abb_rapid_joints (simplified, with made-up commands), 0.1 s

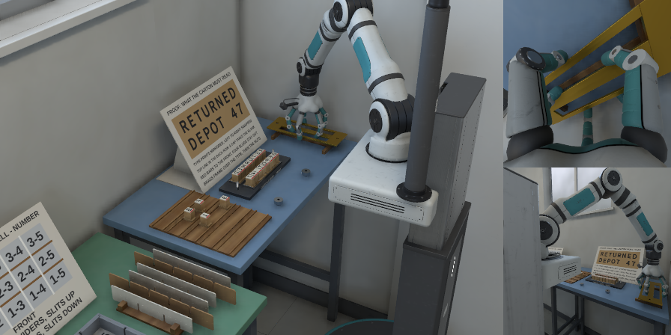R joints 42 45 95 0 39 50, 486 -381 41, 0 -1 -100, -4 -100 1, 109, tips 0 -57 146, 48 -20 146, 36 54 147, -37 54 147, -48 -19 146. Torso joints 754. Base. Camera -392 1678 1220, 41 -75 -51, -88 -47 -1
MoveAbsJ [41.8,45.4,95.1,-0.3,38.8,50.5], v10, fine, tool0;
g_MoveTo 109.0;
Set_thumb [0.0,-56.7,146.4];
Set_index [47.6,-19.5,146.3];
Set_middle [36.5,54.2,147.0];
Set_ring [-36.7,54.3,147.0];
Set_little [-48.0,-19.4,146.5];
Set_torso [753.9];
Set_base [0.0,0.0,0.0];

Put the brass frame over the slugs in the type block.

MoveAbsJ [42.0,40.9,98.2,-0.3,40.4,43.4], v200, fine, tool0;
g_MoveTo 93.9;
Set_thumb [0.0,-46.7,144.9];
Set_index [45.5,-9.5,145.4];
Set_middle [30.8,37.7,146.3];
Set_ring [-31.2,37.7,146.0];
Set_little [-46.0,-9.4,145.5];
Set_base [-0.1,0.0,0.0];
